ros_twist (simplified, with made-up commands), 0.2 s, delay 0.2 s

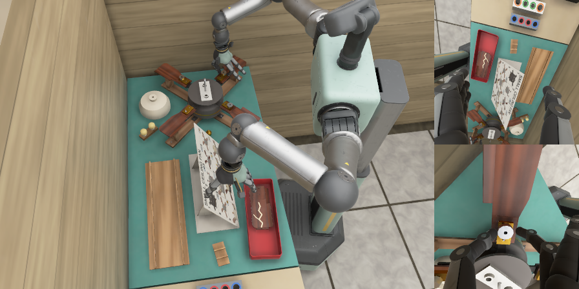R 489 -425 149, -7 1 -100, -93 36 7, 32, tips 0 -25 145, 23 103 129, 0 24 147, -23 99 132. L 407 381 442, 0 0 -100, 94 35 0, 126, tips 0 76 145, 23 -74 147, 0 -74 147, -23 -74 147. Base. Camera 393 962 1565, 5 -55 -83, -100 -9 0

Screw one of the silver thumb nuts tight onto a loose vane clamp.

right_twist: {linear: {x: 0.002, y: 0.000, z: 0.001}, angular: {x: 0.01, y: 0.01, z: 2.13}}
right_gripper: {position: 0.031}
right_thumb: {thumb_x: 0.000, thumb_y: 0.000, thumb_z: 0.000}
right_index: {index_x: 0.000, index_y: 0.000, index_z: 0.000}
right_middle: {middle_x: 0.000, middle_y: 0.000, middle_z: 0.000}
right_ring: {ring_x: 0.000, ring_y: 0.000, ring_z: 0.000}
left_twist: {linear: {x: 0.000, y: 0.000, z: 0.000}, angular: {x: 0.00, y: 0.00, z: 0.00}}
left_gripper: {position: 0.126}
left_thumb: {thumb_x: 0.000, thumb_y: 0.000, thumb_z: 0.000}
left_index: {index_x: 0.000, index_y: 0.000, index_z: 0.000}
left_middle: {middle_x: 0.000, middle_y: 0.000, middle_z: 0.000}
left_ring: {ring_x: 0.000, ring_y: 0.000, ring_z: 0.000}
cmd_vel: {linear: {x: 0.000, y: 0.000}, angular: {z: 0.00}}
